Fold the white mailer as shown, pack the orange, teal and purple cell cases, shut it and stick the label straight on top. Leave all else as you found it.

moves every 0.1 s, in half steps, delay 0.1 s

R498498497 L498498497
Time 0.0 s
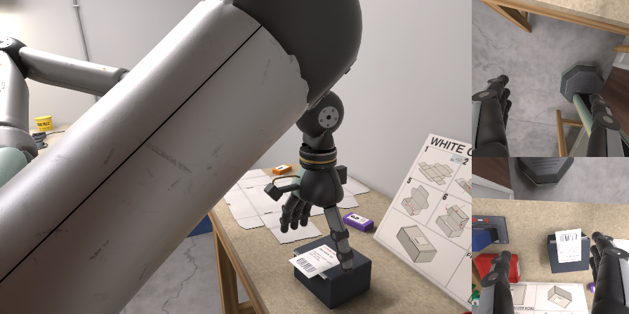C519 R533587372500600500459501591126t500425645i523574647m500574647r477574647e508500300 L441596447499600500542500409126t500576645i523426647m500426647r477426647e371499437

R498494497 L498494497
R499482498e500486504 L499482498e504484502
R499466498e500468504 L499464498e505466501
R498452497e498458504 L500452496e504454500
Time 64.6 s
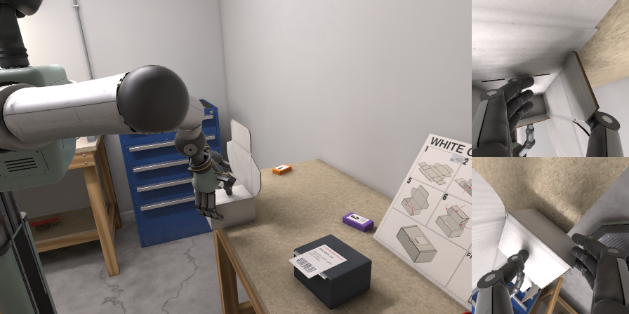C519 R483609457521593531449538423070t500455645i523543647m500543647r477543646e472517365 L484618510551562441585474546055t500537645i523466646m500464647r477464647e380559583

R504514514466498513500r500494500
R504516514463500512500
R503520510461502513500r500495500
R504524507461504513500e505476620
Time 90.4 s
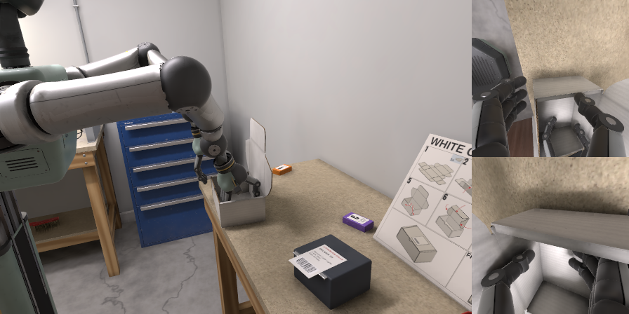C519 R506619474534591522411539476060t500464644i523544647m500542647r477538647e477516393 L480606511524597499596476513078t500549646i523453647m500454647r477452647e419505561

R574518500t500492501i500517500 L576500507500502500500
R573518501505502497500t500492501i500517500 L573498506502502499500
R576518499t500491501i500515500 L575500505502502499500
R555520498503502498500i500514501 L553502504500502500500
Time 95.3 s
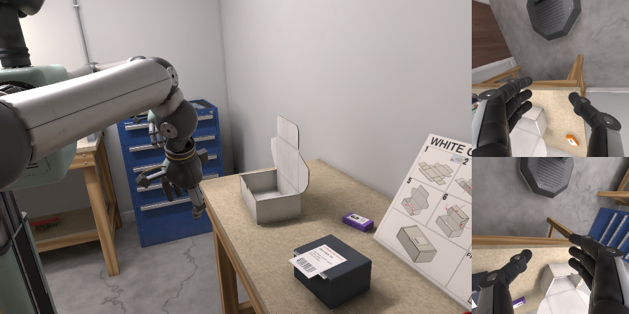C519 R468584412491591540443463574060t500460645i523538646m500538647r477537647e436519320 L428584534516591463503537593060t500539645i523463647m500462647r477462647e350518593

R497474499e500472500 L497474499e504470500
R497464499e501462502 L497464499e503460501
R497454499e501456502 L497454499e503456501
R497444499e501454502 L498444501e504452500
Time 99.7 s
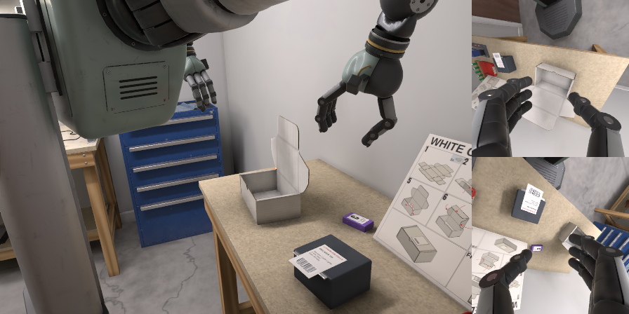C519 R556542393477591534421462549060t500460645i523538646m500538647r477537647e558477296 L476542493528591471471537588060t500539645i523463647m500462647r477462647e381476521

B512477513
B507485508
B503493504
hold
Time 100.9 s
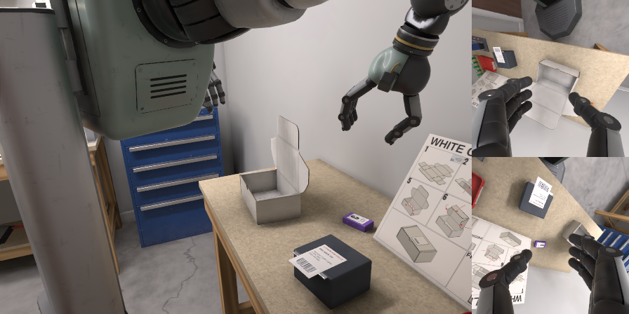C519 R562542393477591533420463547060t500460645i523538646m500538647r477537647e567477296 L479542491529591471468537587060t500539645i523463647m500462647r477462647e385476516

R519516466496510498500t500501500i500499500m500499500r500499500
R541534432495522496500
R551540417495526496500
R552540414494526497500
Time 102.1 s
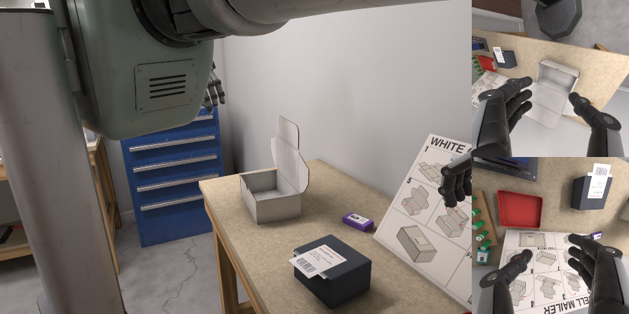C519 R592566347500596526452477585058t500461645i523537647m500537647r477537647e544487274 L479542491529591471468537587060t500539645i523463647m500462647r477462647e385475516

R549538422494524494500
R548540421494526494500
R547538422492526495500
R548538421491526493500
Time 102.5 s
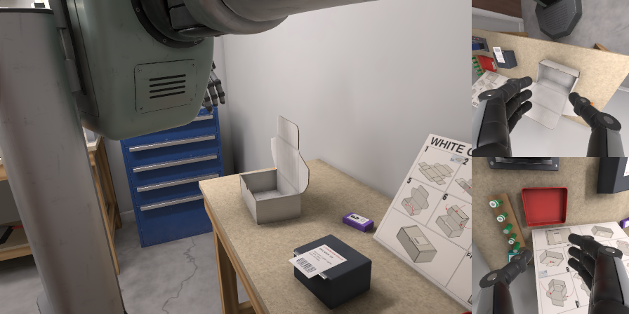C519 R603575329508597521469482593058t500461645i523537647m500537647r477537647e540487272 L479542491529591471468537587060t500539645i523463647m500462647r477462647e385475516

R549538422491526493500e498504501
R552538427494524494500e510506506
R561534441492522495500e526502517
R568530458492520495500
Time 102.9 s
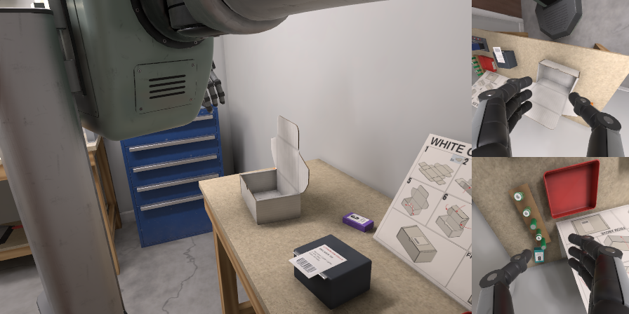C519 R615584314514598514486488598058t500461645i523537647m500537647r477537647e543487273 L479542491529591471468537587060t500539645i523463647m500462647r477462647e385475516

R578526479492512495500
R585524494492504498500
R591518509490500499500
R593518517490498499500
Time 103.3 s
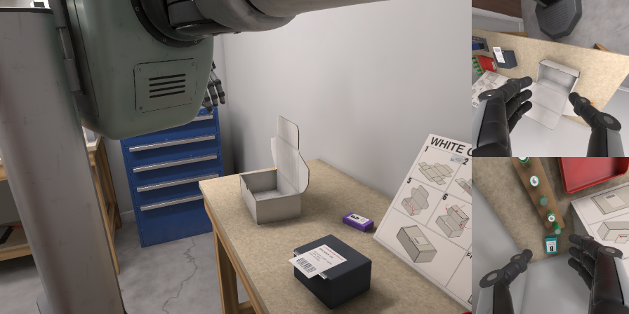C519 R634589311516598507491494599058t500461645i523537647m500537647r477537647e558487285 L480542491529591471468537587060t500539645i523463647m500462647r477462647e385475516

R590522519491498496500
R576534515491500496500
R550554510
R526566505
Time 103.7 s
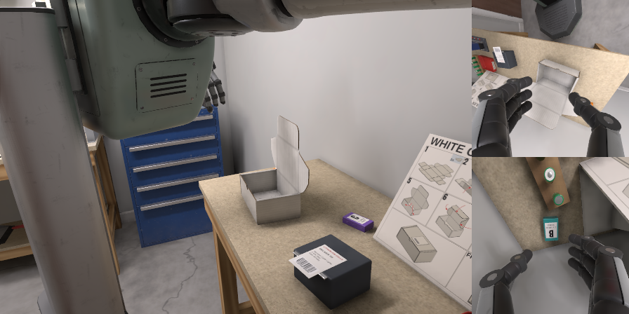C519 R651598315517599502490500599058t500461645i523537647m500537647r477537647e573491304 L480542491529591471468537587060t500539645i523463647m500462647r477462647e385475516

R510546501
hold
R495498499
hold
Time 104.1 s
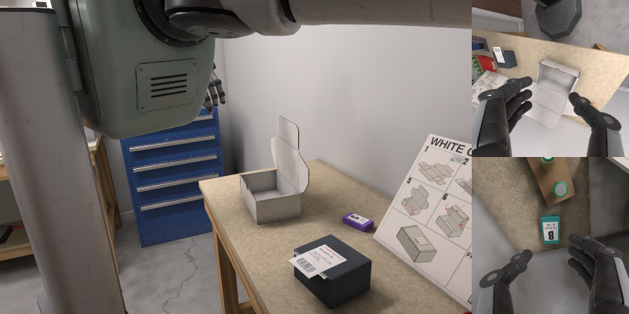C519 R653604315518598502490500599058t500461645i523537647m500537647r477537647e574494308 L480542491529591471468537587060t500539645i523463647m500462647r477462647e384475516

R496502500
R497528502498502501500
R493558504
R492570507500504500500
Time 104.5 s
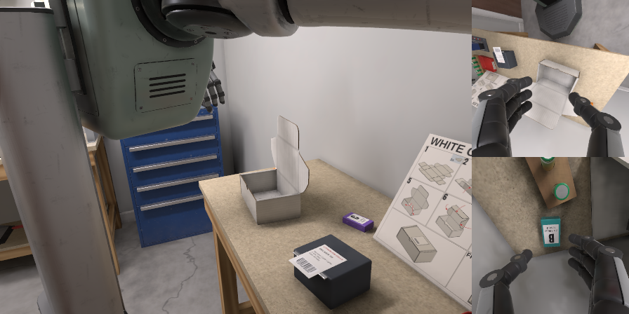C519 R652610315517599501491500600058t500461645i523537647m500537647r477537647e575498311 L479542491529591471468537587060t500539645i523463647m500462647r477462647e385475516

R493562504
R494548501
R495534499
R497516499
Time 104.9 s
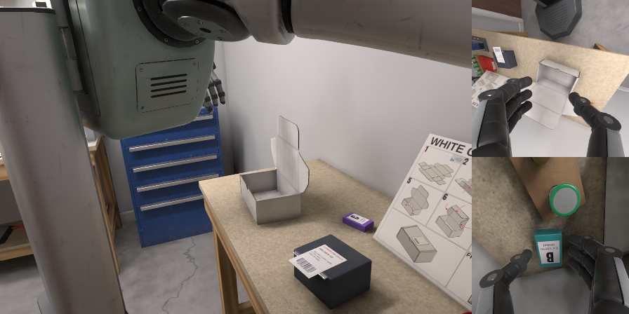C519 R652622315517599501492500600058t500461645i523537647m500537647r477537647e576507317 L480542491529591471468537587060t500539645i523463647m500462647r477462647e384475516

R497504502
hold
Rt500502500i500499500m500498500r500498500
Rt500505500i500495500m500495500r500495500
Rm500495500
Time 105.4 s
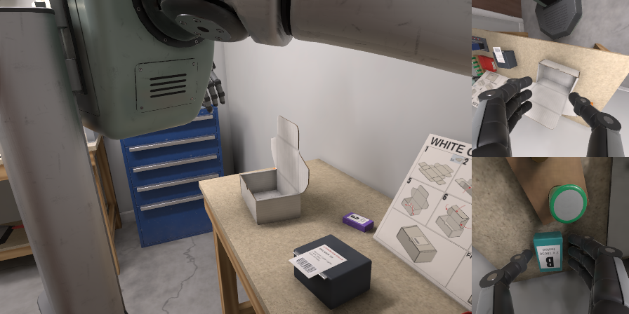C519 R651623316517598501492500600057t500462645i523537646m500537647r477536647e576507318 L479542491529591471468537587060t500539645i523463647m500462647r477462647e385475516

Rt500505500i500495500m500495500r500494500
Rt500505500i500495500m500495500r500494500
Rt500505500i500495500m500495500r500494500
Rt500505500i500495500m500494500r500494500
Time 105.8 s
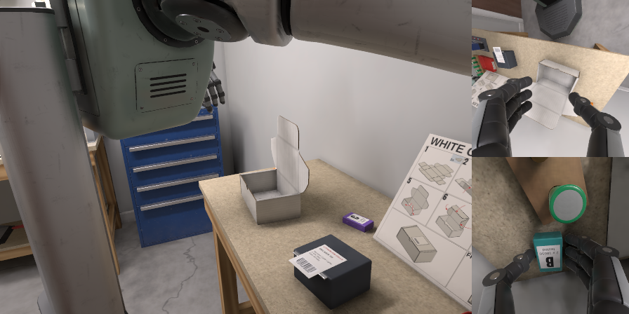C519 R651623316517598501492500600046t500467645i523531647m500531647r477529647e576507317 L479542491529591471468537587060t500539645i523463647m500462647r477462647e385475516

Rt500505500i500495500m500494500r500494500
Rt500501500i500495500m500494500r500497500
Ri500495500m500499500r500499499
Rt500506499i500498500m500497499r500495499
Rt500520494i500493498m500491497r500489497
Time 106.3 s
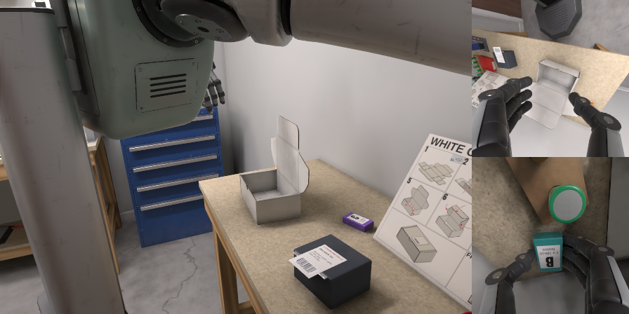C519 R651623316517598501492500600040t500469645i523526647m500526647r477526647e576507317 L479542491529591471468537587060t500539645i523463647m500462647r477462647e385475516

Rt500531488i500487496m500484495r500483495
Rt500534486i500484495m500482495r500481494
Ri500483495m500481494r500480494
hold
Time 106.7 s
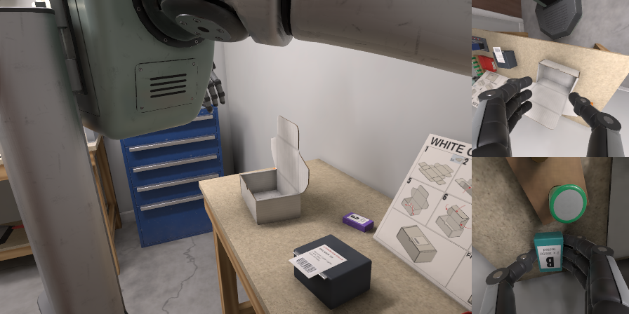C519 R651623316517598501492500600036t500472644i523526646m500525647r477525647e576507318 L479542491529591471468537587060t500539645i523463647m500462647r477462647e385475516

R497490499
R499454498
R499414498
R497392499e492428451
R493392500e491438457
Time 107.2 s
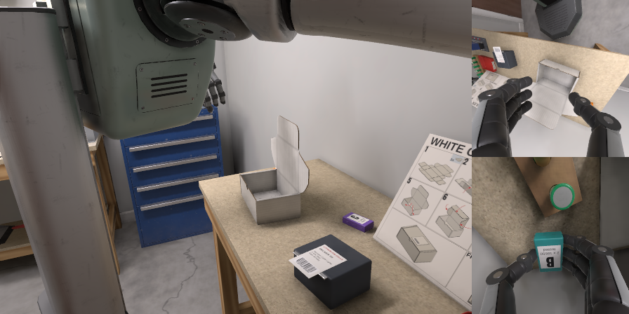C519 R652611315518598501492500600036t500472645i523526646m500525647r477525647e575496309 L480542491529591471468537587060t500539645i523463647m500462647r477462647e385475516

R480404498e478452450
R464420493503500501500e469462439
R437444488505500501500
R413464482508498502500
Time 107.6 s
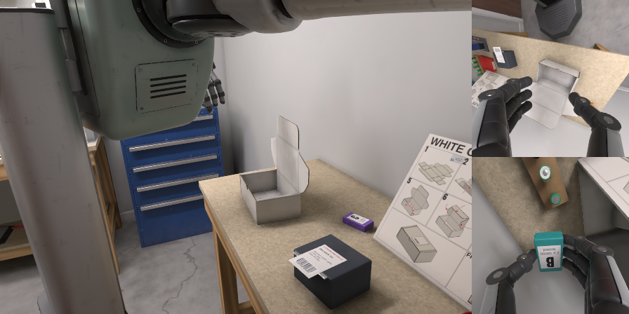C519 R646592315518598502492499600036t500472645i523526646m500525647r477525647e566488294 L480542491529591471468537587060t500539645i523463647m500462647r477462647e385476516

R402476479510498501500
R401478482510498501500
R406480497508498502500
R411484515508494502500
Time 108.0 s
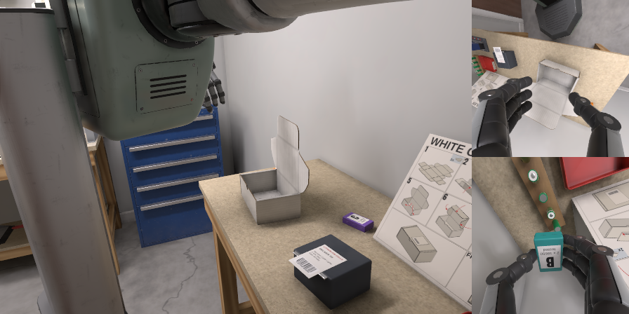C519 R626587311517598509491492599036t500472645i523526646m500525647r477525647e549487277 L479542490529591471468537587060t500539645i523463647m500462647r477462647e385476516

R424488536508486502500
R431492552508478505500e469506483
R438494569509472507500
R440496579509472507500
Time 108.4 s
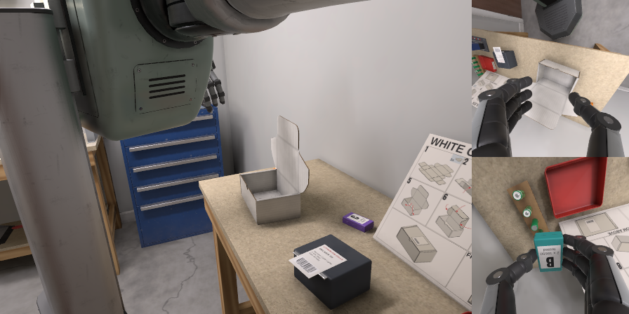C519 R610585320513598516479487597036t500472645i523526646m500525647r477525647e542488272 L479542491529591471468537587060t500539645i523463647m500462647r477462647e385475516

R440496584508472505500
R440496584508472505500
R440496584508472505500
R440496584508472505500
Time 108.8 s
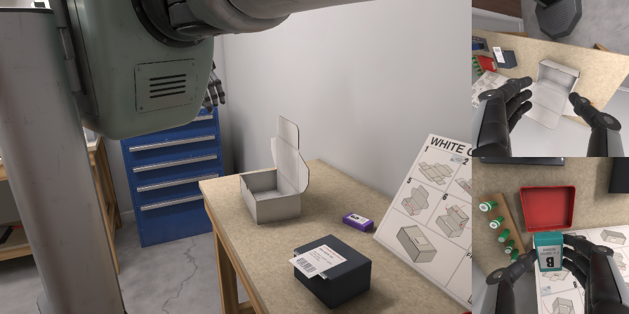C519 R597585338505597523460481589036t500472645i523526646m500525647r477525647e545487274 L480542491529591471468537587060t500539645i523463647m500462647r477462647e385475516

R443496585508472505500
R441496586508472505500
R443496585508474505500
R443496585508474505500
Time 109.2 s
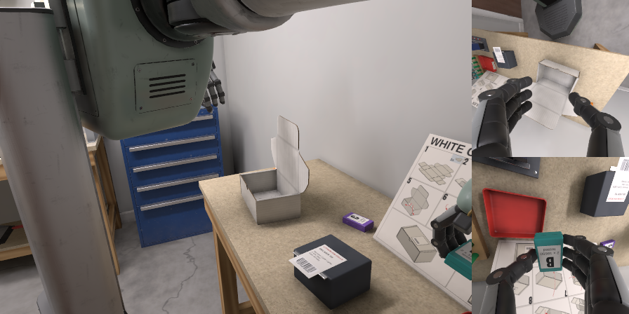C519 R584585357496596528443475578036t500472645i523526646m500525647r477525647e552487279 L479542491529591471468537587060t500539645i523463647m500462647r477462647e385475516

R443496585508472505500
R441496586508472505500
R443496585508472505500
R444496582508474505500e552500557
